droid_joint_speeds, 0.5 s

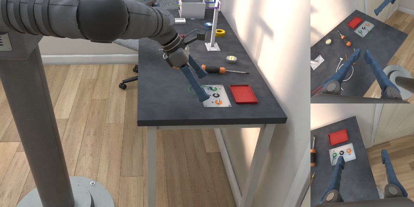R joints 98 28 -115 105 -151 79 74, 632 -113 123, 59 -5 -80, -9 -100 -1, 124. L joints 19 55 -19 132 -142 79 -32, 506 207 174, 56 -47 -68, -77 -59 -23, 13. Camera 475 -961 655, 0 81 -58, 100 0 1

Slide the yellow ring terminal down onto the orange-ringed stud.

[0.23, 0.81, -0.20, 0.46, 0.14, -0.45, -0.55, 0.00, 0.22, -0.39, -0.31, -0.60, -0.40, 0.15, 0.35, 0.90]
